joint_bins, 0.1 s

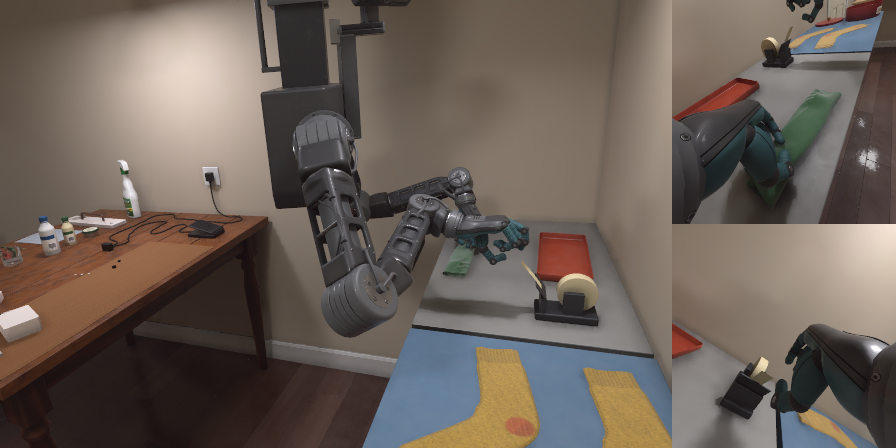R joints 9 50 -50 141 -36 -91 78, 438 -224 144, 56 -22 -80, 75 -26 60, 16, tips 17 25 107, 17 69 108, 6 43 74, -10 40 66. L joints 6 18 -7 105 -122 93 146, 422 151 15, -29 -17 -94, -50 87 0, 3, tips 17 -34 106, 18 -61 108, 7 -44 74, -10 -40 67. Torso joints 404. Base. Camera 96 -1161 561, -4 95 -32, 100 2 -8

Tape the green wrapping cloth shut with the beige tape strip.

128 129 128 128 128 128 128 44 128 128 128 128 128 128 128 128 128 128 128 128 128 128 128 128 128 128 128 9 128 128 128 128 128 128 128 128 128 128 128 128 128 128 128 128
